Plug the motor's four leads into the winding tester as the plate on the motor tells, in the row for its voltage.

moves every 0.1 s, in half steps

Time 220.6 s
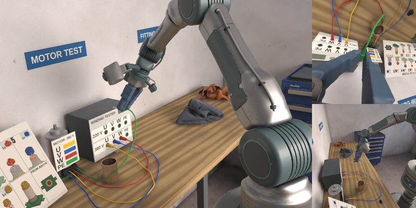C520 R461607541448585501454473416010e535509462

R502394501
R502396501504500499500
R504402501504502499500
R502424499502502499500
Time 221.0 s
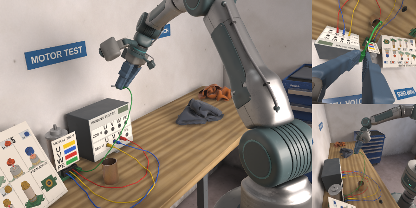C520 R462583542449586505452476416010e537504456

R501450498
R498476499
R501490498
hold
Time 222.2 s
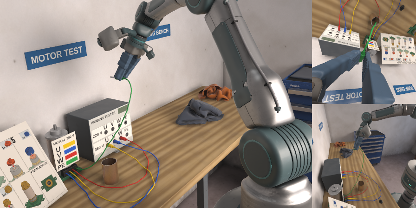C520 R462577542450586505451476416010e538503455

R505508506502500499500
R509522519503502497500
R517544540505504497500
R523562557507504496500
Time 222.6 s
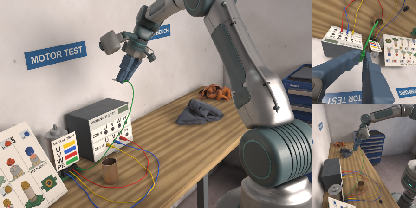C520 R464582547451587507450479416010e537506458

R527574566507504496500
R528576568510504495500
R527580566510504495500
R526582562510506495500
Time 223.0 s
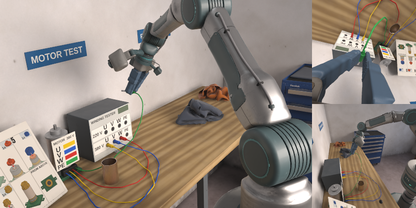C520 R469599561454588513447485416010e536515469

R521588556508506494500
R517592551507504496500
R511598541507504498500
R507602533507504498500
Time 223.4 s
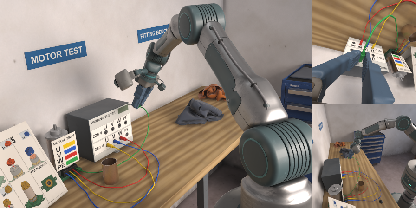C520 R473619573458589518444491417010e534526478

R503604524505502497500
R501604519505502497500
R499604518
R494600519504502499500
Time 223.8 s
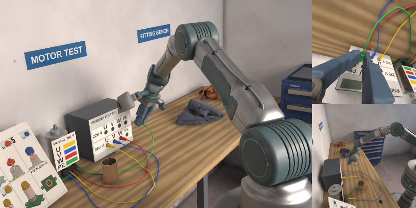C520 R473642578460589521443494418010e531539486

R485586523
R476566524502502499500
R473542521
R477524514
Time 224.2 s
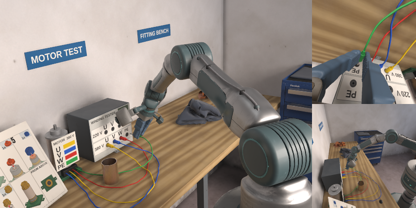C520 R470657583461589522442495419010e527554491

R488508507
hold
hold
hold
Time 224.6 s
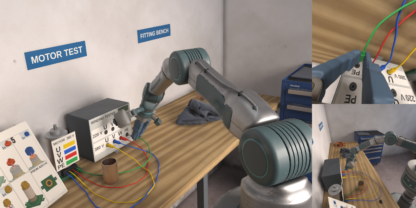C520 R467659585461589523442495419010e526557492

hold
R495498503500498500500
R490498507
R485498510
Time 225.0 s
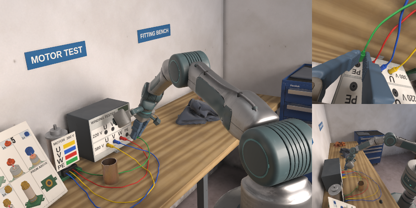C520 R466659586460589522443495418010e526560492

R484496512
R482496513
R479496515
R477496516
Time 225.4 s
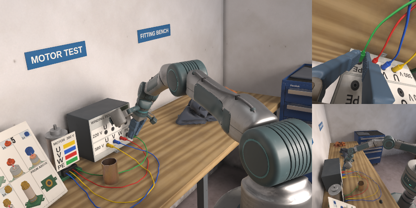C520 R462660590461589522443495418010e524567493

R477496516
R479496515
R484496512
R487496509
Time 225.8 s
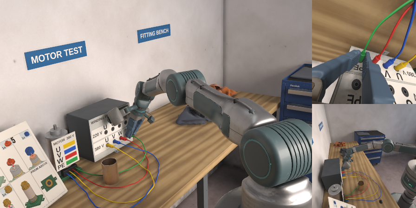C520 R460660591461590521443495418010e523575494

R485494510
hold
hold
R492494506
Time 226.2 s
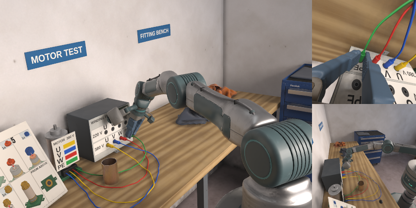C520 R460660591462590521443494418010e523578494

R498494501
R501494498
R504494495
hold
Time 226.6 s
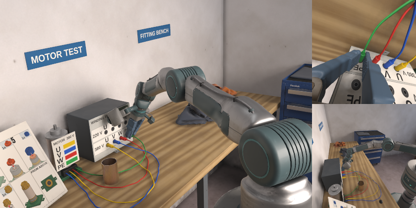C520 R460660591461589522443495418010e523572494

hold
hold
hold
R501494498
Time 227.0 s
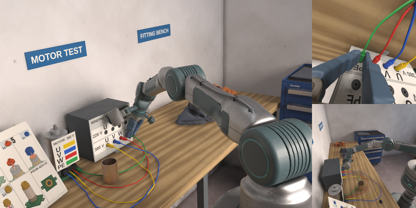C520 R460660591461589522443495418010e523571494

R499494498500500500510
R501494498502500501508
R504492495502500501500
R506482493
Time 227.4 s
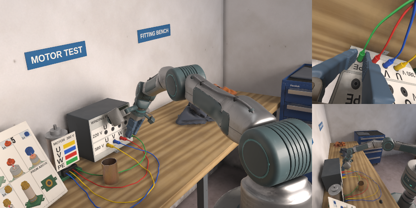C520 R460659591461589522443495418018e523571494

R509470490500500500508
R525452478
R544442463500500500521
R559436448
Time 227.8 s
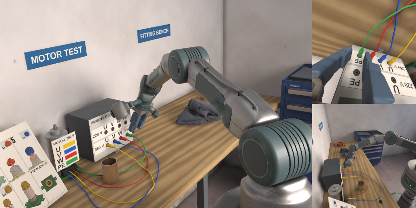C520 R466650586460589523443496418040e526556491

R566440444500500500518
R564444444
R558452450499500498504
R544464463
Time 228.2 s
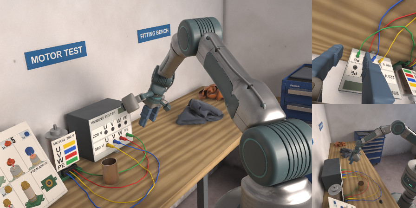C520 R479639576461589524442496418054e533534484

R528476475
R512488487
hold
R501498496
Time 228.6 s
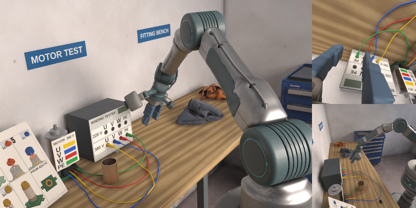C520 R482637574461589523443496418054e535530482

hold
hold
hold
hold
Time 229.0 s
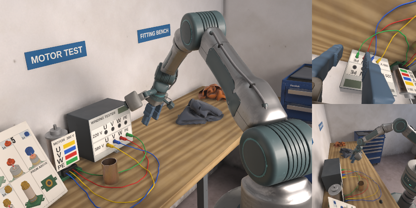C520 R482637574461589523443496418054e535530482

hold
hold
hold
hold
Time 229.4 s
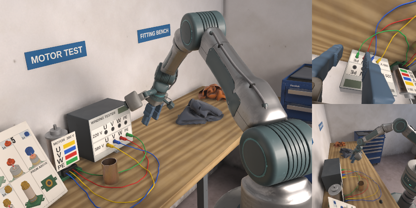C520 R482637574461589523443496418054e535530482

done
